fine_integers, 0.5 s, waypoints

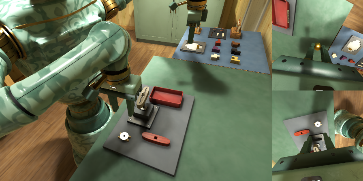R 473 -114 1006, 0 1 -100, -97 -25 0, 40. L 481 324 1047, 1 0 -100, -35 94 0, 23. Base. Camera 715 -331 1368, -48 56 -67, 79 60 -6
47346,-11438,100640,-24803,19161,22,3957,48104,32433,104695,-5555,30840,-27,2266,0,0,0

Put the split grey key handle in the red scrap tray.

47072,-1969,100292,-25130,18842,32,3957,48121,32469,104685,-5557,30844,-38,0,-1,-3,0
